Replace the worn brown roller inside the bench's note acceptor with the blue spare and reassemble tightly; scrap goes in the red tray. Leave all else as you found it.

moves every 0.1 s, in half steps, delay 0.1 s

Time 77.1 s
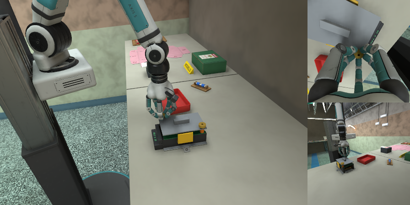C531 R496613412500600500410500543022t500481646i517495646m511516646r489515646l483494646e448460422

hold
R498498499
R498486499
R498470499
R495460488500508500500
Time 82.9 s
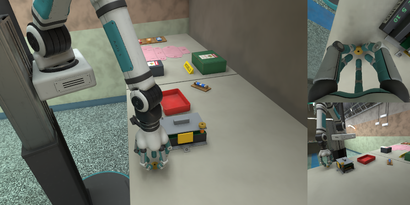C531 R487627368500600500596500474035t500474647i524492647m515521647r485520647l476492647e451473394

R526460518500566500500
R534474522500586500500
R542478527500592500500
R548478530500592500500
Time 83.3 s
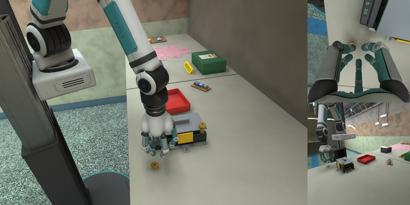C531 R493618372500600500578500438035t500474647i524492647m515520647r485520647l476492647e449468401

R548478530501590498500
R548478530501590498500
R545478530501592498500
R547478531500592500500
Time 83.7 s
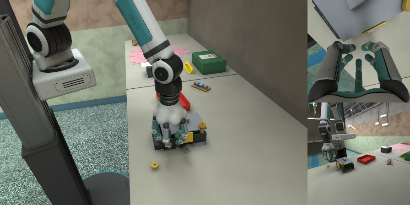C531 R504613378500600500521500402035t500474647i524492647m515520647r485520647l476492647e451467406

R547478531500590500500
R547478531501590498500
R548478530501592498500
R548478530501594498500
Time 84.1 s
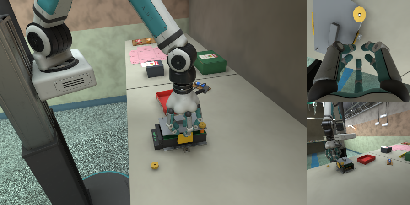C531 R514609385500600500455500411035t500474647i524492647m515520647r485520647l476492647e454468410

R547478531500596500500
R547478531500596500500
R542486527501590498500
R535496523501584498500
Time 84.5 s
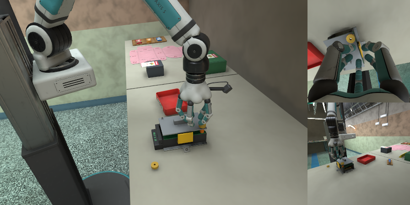C531 R525604392500600500407500462035t500474647i524492647m515520647r485520647l476492647e457469414

R525520518500560500500
R517546511500526500500
R506552505
R501540503
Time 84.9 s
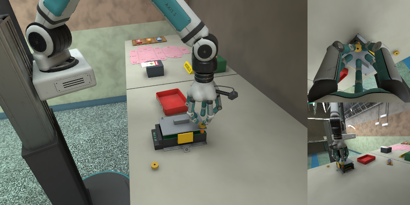C531 R532609396499600500400499505035t500474647i524492647m515520647r485520647l476492647e462474415

R497522501
hold
hold
hold
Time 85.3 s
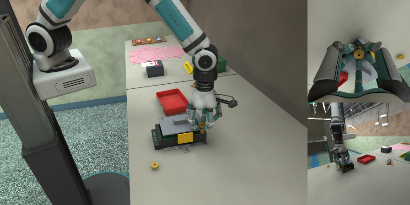C531 R532615396500600500400500504035t500474647i524492647m515520647r485520647l476492647e465477414

hold
Rt500503500i498501500m499498500r502497500l503501500
Rt500506500i495502500m497496500r503495500l505501500
Rr503495500
Rt500506500i495502500m497496500r504495500l505502500
Rt500505500i495502500m497496500r504496500l505502500
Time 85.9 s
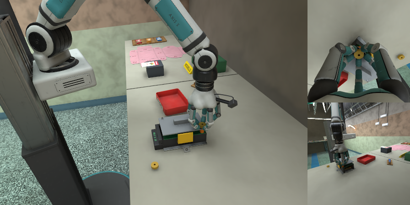C531 R532615396500600500400500504026t500480647i520493647m513517647r488516647l480493647e465477414

Rt500501500i499500500m497496500r501499500l505502500
Rt500505497i494502497m497495497r505494496l505502497
Rt500510494i487504492m493490493r509488491l511503493
Rt500515491i481506488m489485488r512483487l517505488
